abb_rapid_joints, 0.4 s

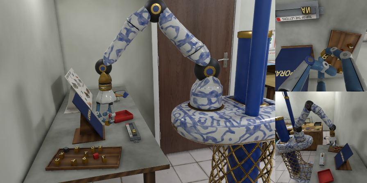R joints 16 34 5 106 -5 40 -64, 505 -100 134, 1 -1 -100, 57 82 0, 28, tips 0 28 103, 18 11 147, -14 8 146. Torso joints 592. Base. Camera 536 836 523, -18 -95 -27, -98 20 -5
MoveAbsJ [16.2,34.3,4.7,105.9,-4.6,39.6,-64.0], vmax, fine, tool0;
g_MoveTo 28.0;
Set_thumb [0.0,28.4,102.7];
Set_index [18.0,11.1,146.5];
Set_middle [-14.1,8.4,146.1];
Set_torso [591.8];
Set_base [0.0,0.0,0.0];

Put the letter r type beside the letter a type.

MoveAbsJ [39.3,30.0,14.5,124.7,-9.6,21.3,-101.5], vmax, fine, tool0;
g_MoveTo 12.7;
Set_thumb [0.0,28.6,101.9];
Set_index [6.9,9.7,142.6];
Set_middle [-2.5,6.7,141.1];
